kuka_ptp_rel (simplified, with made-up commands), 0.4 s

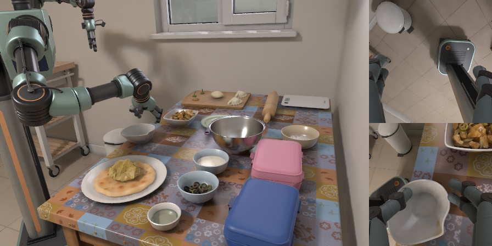R joints -8 60 111 -89 70 -132, 434 -302 98, 20 60 -78, 84 -51 -17, 54, tips 0 -36 145, 12 35 147, -12 34 146. L joints 13 121 139 -60 77 -48, 314 326 320, 0 0 -100, 0 -100 0, 126, tips 0 75 145, 12 -74 147, -12 -74 147. Torso joints 647. Camera 211 -1360 508, 31 87 -39, 93 -36 -6

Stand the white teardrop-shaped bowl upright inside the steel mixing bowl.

R: PTP_REL {A1 -0.05, A2 -6.79, A3 -4.30, A4 -5.18, A5 1.15, A6 -3.42}
R: GRIP(34.6)
R: SET_thumb({thumb_x 0.0, thumb_y 12.1, thumb_z -1.9})
R: SET_index({index_x 0.0, index_y -9.7, index_z -0.9})
R: SET_middle({middle_x 0.0, middle_y -9.8, middle_z -0.6})
L: PTP_REL {A1 0.12, A2 -0.24, A3 0.06, A4 -0.12, A5 0.20, A6 0.13}
